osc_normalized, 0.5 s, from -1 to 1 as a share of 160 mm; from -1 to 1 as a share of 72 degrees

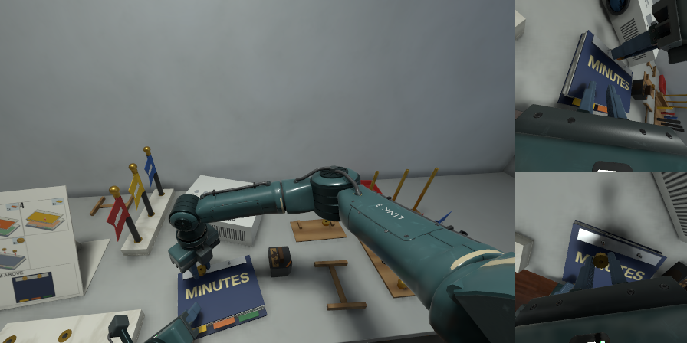R 469 -13 73, 1 1 -100, 47 -88 -1, 26. L 376 27 65, 68 -46 -58, -5 -81 59, 21. Base. Head -22 34. Camera 112 -33 604, 77 -31 -56, -37 -93 0

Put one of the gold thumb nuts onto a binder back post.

[0.132, 0.006, -0.061, 0.000, 0.000, 0.000, 1.00, 0.000, 0.000, 0.000, 0.000, 0.000, 0.000, 0.62, 0.000, 0.000, 0.000, 0.000, 0.000]
